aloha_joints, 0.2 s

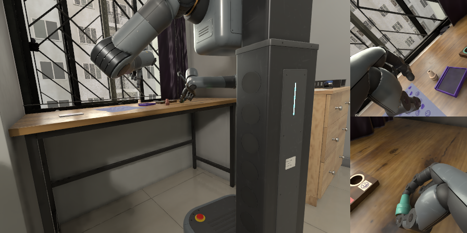R joints 24 24 -57 100 -13 -86 140, 575 -48 777, 49 35 -80, 47 -88 -10, 20, tips 17 21 123, 26 69 125, 6 45 64, -14 43 57. L joints -3 50 -14 130 13 -57 41, 550 267 900, 34 -2 -94, -94 7 -35, 18, tips 17 -22 124, 26 -70 125, 6 -44 75, -13 -40 66. Torso joints 603. Base. Camera -447 493 854, 90 -41 -16, -43 -90 -5
[-0.056, 0.869, -0.252, 2.271, 0.232, -0.992, 0.714, 0.19, 0.017, -0.022, 0.124, 0.026, -0.070, 0.125, 0.006, -0.044, 0.075, -0.013, -0.040, 0.066, 0.417, 0.410, -0.995, 1.746, -0.228, -1.502, 2.444, 0.21, 0.017, 0.021, 0.123, 0.026, 0.069, 0.125, 0.006, 0.045, 0.064, -0.014, 0.043, 0.057, 0.603, 0.000, 0.000, 0.000]

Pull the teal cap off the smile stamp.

[-0.054, 0.869, -0.253, 2.269, 0.233, -0.992, 0.714, 0.19, 0.017, -0.022, 0.124, 0.026, -0.070, 0.124, 0.006, -0.044, 0.074, -0.013, -0.040, 0.066, 0.417, 0.408, -0.994, 1.744, -0.227, -1.503, 2.441, 0.05, 0.019, 0.033, 0.120, 0.024, 0.058, 0.123, 0.006, 0.045, 0.064, -0.013, 0.043, 0.057, 0.603, 0.000, 0.000, 0.000]
